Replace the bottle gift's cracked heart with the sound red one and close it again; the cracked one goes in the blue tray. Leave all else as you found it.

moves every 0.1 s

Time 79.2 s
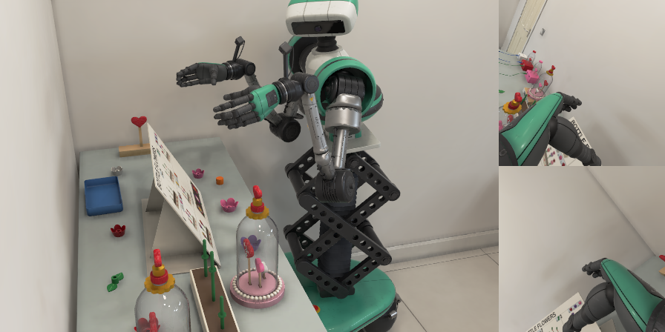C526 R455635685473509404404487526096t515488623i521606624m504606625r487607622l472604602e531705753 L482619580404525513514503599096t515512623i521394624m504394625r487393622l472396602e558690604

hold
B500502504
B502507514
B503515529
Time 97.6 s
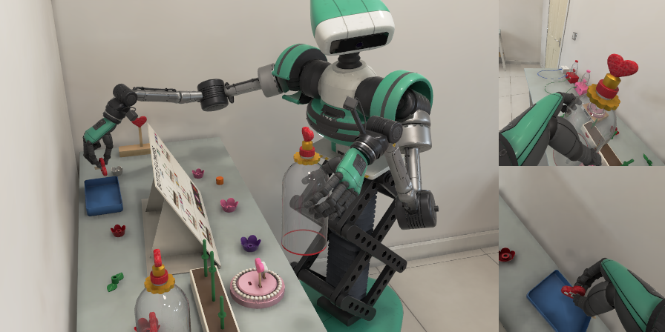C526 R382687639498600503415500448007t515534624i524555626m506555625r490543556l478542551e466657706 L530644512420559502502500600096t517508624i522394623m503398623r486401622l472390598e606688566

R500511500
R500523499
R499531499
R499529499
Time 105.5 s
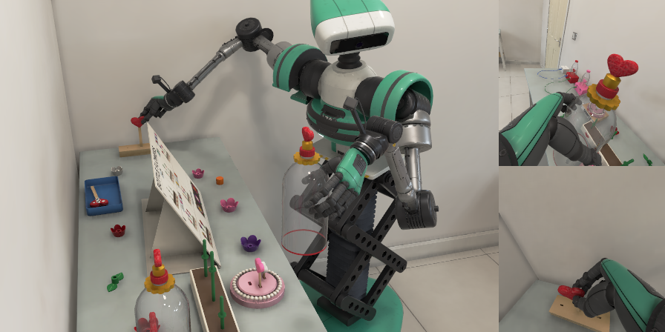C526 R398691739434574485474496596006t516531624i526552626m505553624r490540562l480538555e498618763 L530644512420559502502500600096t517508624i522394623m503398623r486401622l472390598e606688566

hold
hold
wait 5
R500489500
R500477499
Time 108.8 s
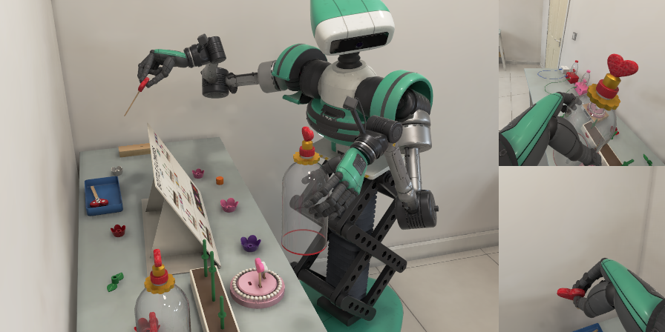C526 R425619633443563448418452531006t514532624i525551626m506554625r490541562l480538555e467651723 L530644512420559502502500600096t517508624i522394623m503398623r486401622l472390598e606688566

R531481455498492499500e489498452
R531484454497491497500e493496451
R532490453497491495500e495495453
R533492454497491494500e498494455
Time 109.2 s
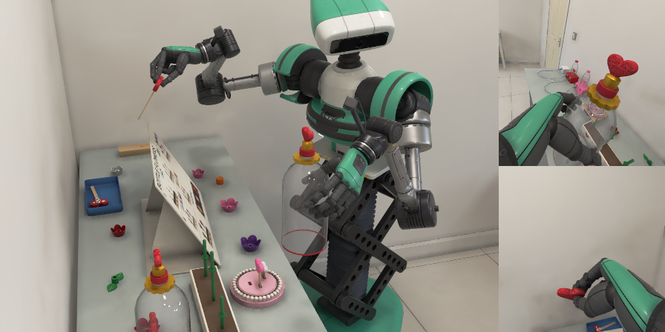C526 R439613614453564439413457523006t514532624i525551626m506554625r490541562l480538555e464649703 L530644512420559502502500600096t517508624i522394623m503398623r486401622l472390598e606688566

R534497453498491493500e501495457
R533500453498491492500
R532506453498491492500
R530511453498491492500
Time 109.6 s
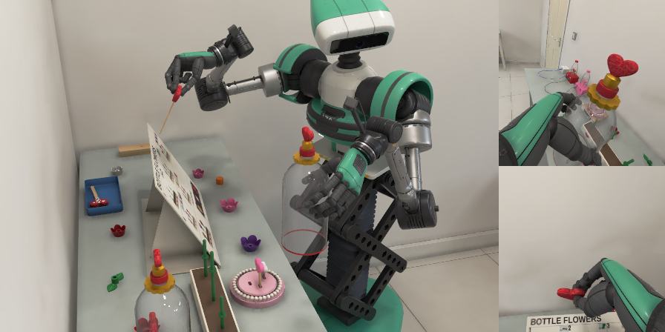C526 R453615595468567433406468512006t514532624i525551626m506554625r490541562l480538555e466648685 L530644512420559502502500600096t517508624i522394623m503398623r486401622l472390598e606688566

R528516453499491491500
R527520453500491491500e511503470
R526525454500491491500
R525527456500492492500
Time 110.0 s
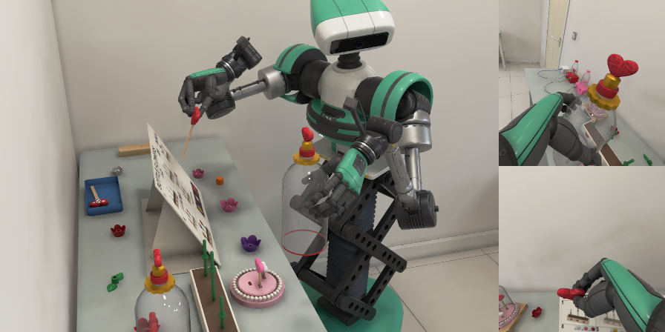C526 R465624576485570430402480500006t514532624i525551626m506554625r490541562l480538555e471650672 L530644512420559502502500600096t517508624i522394623m503398623r486401622l472390598e606688566

R524530457501492492500
R524532458501492493500e511505482
R524535460501492494500e508501487
R524536462501492495500e510504487
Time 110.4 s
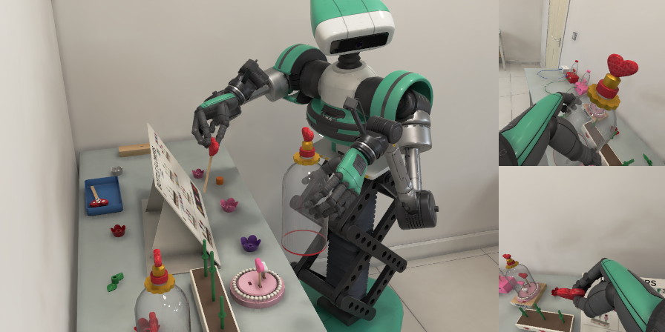C526 R476637559499572431401489489006t514532624i525551626m506554625r490541562l480538555e476652664 L530644512420559502502500600096t517508624i522394623m503398623r486401622l472390598e606688566

R523538464501493495500e513511485
R524540465501493495500e515514485
R523542466501493496500e516515486
R523542467500493496500e517514486
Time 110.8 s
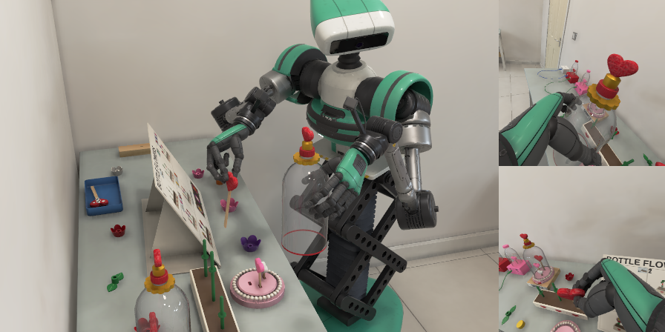C526 R486654544511573433402495479006t514532624i525551626m506554625r490541562l480538555e483657657 L530644512420559502502500600096t517508624i522394623m503398623r486401622l472390598e606688566

R522543469500493497500e517513487
R521543471501494497500
R516540478501495498500e513509492
R510537486500497498500e505504498
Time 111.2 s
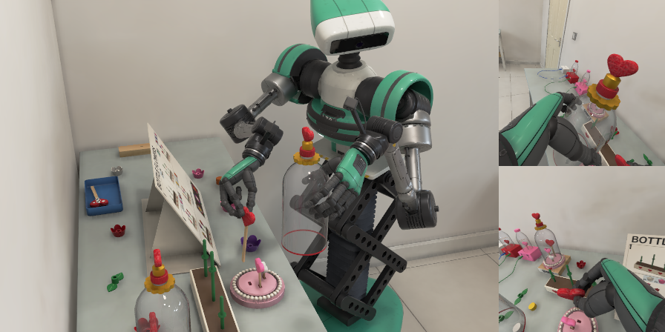C526 R494671534519574435404499471006t514532624i525551626m506554625r490541562l480538555e490661652 L530644512420559502502500600096t517508624i522394623m503398623r486401622l472390598e606688566

R504533494e500504502
R501528498e500507503
R500517500
R500506500
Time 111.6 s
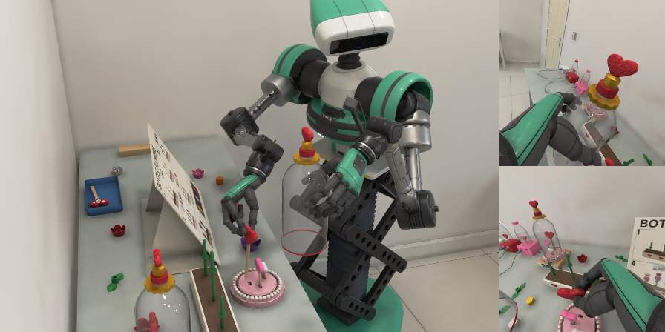C526 R495680533520573435404500471006t514532624i525551626m506554625r490541562l480538555e490664653 L530644512420559502502500600096t517508624i522394623m503398623r486401622l472390598e606688566

hold
R500499501
R500499501
R500500501501501499500
R500501501501503499500e500495498
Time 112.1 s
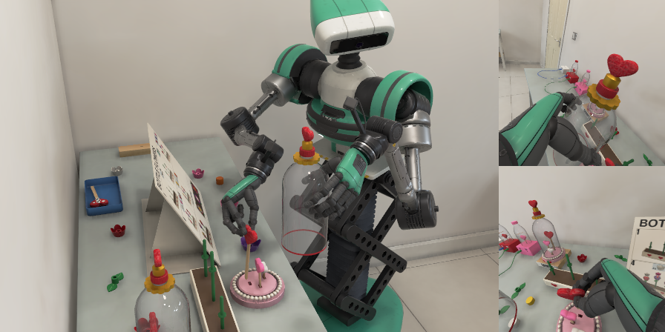C526 R495680533520574435404501472006t514532624i525551626m506554625r490541562l480538555e490664653 L530644512420559502502500600096t517508624i522394623m503398623r486401622l472390598e606688566

R501501501501505498500e499492497
R501502501501505498500
R501503501501504498500e500493496
R501502500501504499500
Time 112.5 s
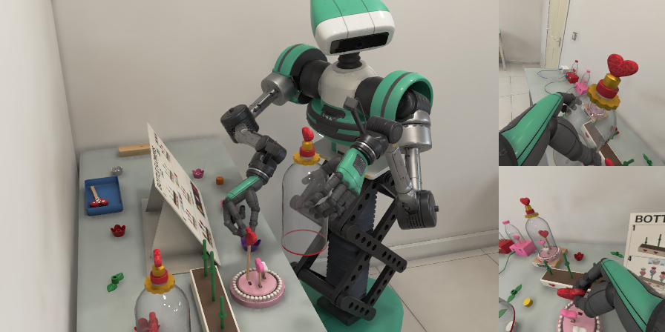C526 R495681533517574435402504478006t514532624i525551626m506554625r490541562l480538555e490661652 L530644512420559502502500600096t517508624i522394623m503398623r486401622l472390598e606688566

R501501501501505498500e500491496
R502502501501505498500
R501501501501504498500e500492496
R501502501502504498500
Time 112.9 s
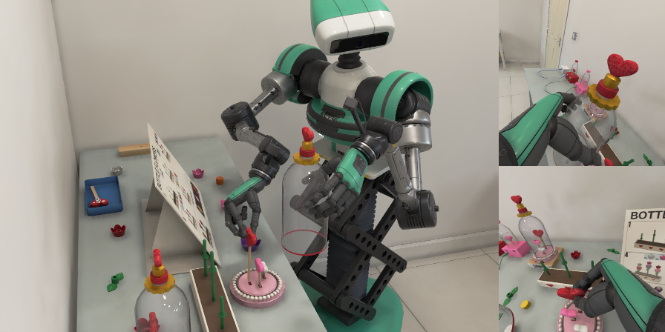C526 R496682533515574435401507484006t514532624i525551626m506554625r490541562l480538555e490658650 L530644512420559502502500600096t517508624i522394623m503398623r486401622l472390598e606688566

R500502501502504498500e500491496
R501502501501504498500
R501501500501505499500e501492496
R501502501501504499500
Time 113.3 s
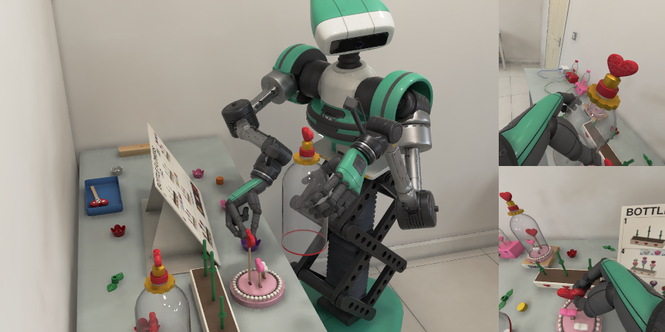C526 R496683533513575436401509491006t514532624i525551626m506554625r490541562l480538555e491656649 L530644512420559502502500600096t517508624i522394623m503398623r486401622l472390598e606688566

R500500500501503499500
R500500501e500497499
Re499496500
hold
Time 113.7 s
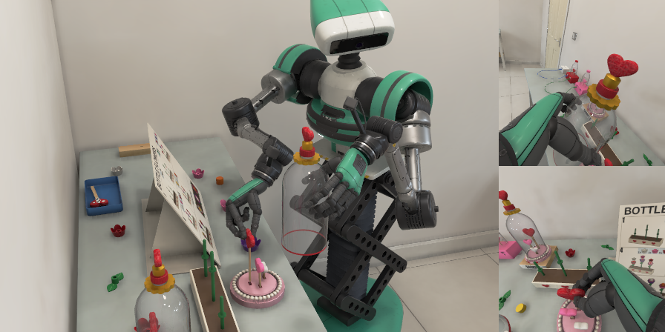C526 R496683534512576436401510493006t514532624i525551626m506554625r490541562l480538555e491654648 L530644512420559502502500600096t517508624i522394623m503398623r486401622l472390598e606688566

hold
R500500500
R500502500
R500504500e499497500
R501505500e499495500
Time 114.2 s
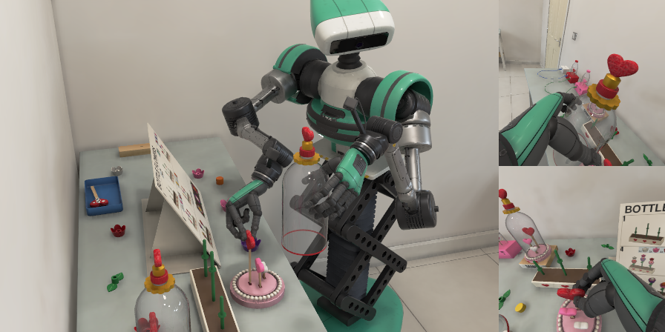C526 R496685533512576436401510493006t514532624i525551626m506554625r490541562l480538555e491654648 L530644512420559502502500600096t517508624i522394623m503398623r486401622l472390598e606688566

R500505500e499495500
R500506500e499498500
R500506500e499499500
R500505500e499499500
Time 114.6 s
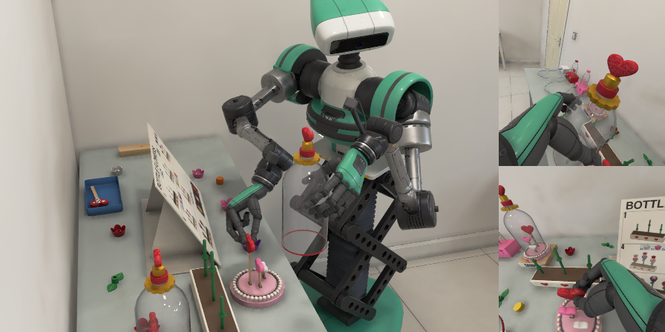C526 R496687533512576436401510493006t514532624i525551626m506554625r490541562l480538555e490652648 L530644512420559502502500600096t517508624i522394623m503398623r486401622l472390598e606688566

R500505500e500498500
R500506501e500499500
R501505501e500499500
R500506501
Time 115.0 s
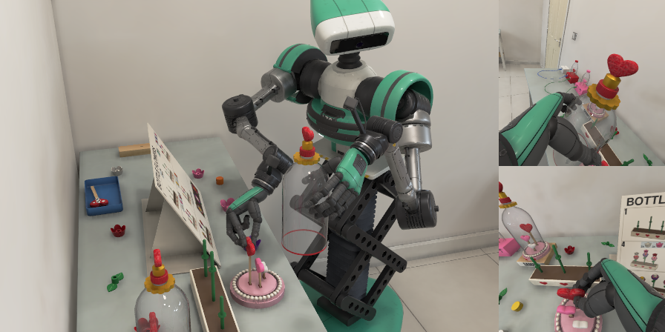C526 R496689533512576436401510493006t514532624i525551626m506554625r490541562l480538555e490652648 L530644512420559502502500600096t517508624i522394623m503398623r486401622l472390598e606688566

R500506500
R500506500e500499500
R500499500
hold
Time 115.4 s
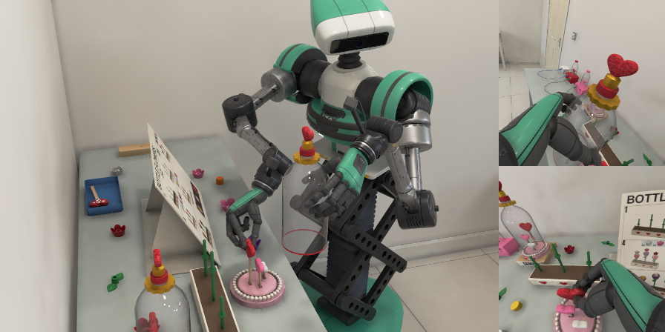C526 R496690533512576436401510493006t514532624i525551626m506554625r490541562l480538555e490651648 L530644512419559502502500600096t517508624i522394623m503398623r486401622l472390598e606688566

hold
hold
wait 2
Rt503519494i497492497e501504501
R500500501t502509498i499496499m500497499l499500500
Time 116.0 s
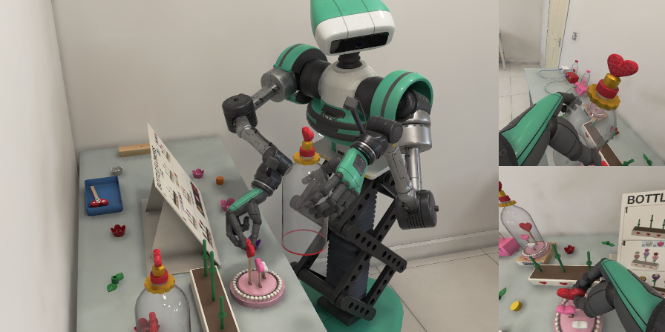C526 R496690533512576436401510493006t514532624i525551626m506554625r490541562l480538555e490652648 L530644512420559502502500600096t517508624i522394623m503398623r486401622l472390598e606688566

Rt500499500i500501500m500501500l500500499
R500499501l501500500
R500498501t500499500i500502501m500502500l501500500
R499490507t500499500i500504501m500502500
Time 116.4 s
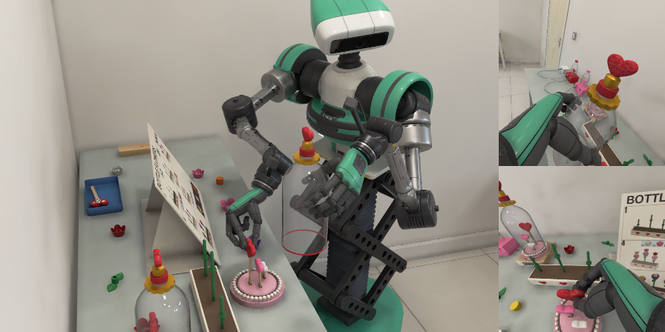C526 R496690534512576436401510493009t513529625i525551626m506556625r490541562l480538555e490652648 L530644512420559502502500600096t517508624i522394623m503398623r486401622l472390598e606688566

R498481515t501498500i501505501m500504500 L498499502
R496473520499498501500t502493499i499515499m500509500r500500502l500500501 L488499509
R495469520499497501500t502488499i499523499m500514500l500500503 L476499518
R494461520499494502500t501491500i499514498m500512500r500500502e479484520 L463500527500500501500
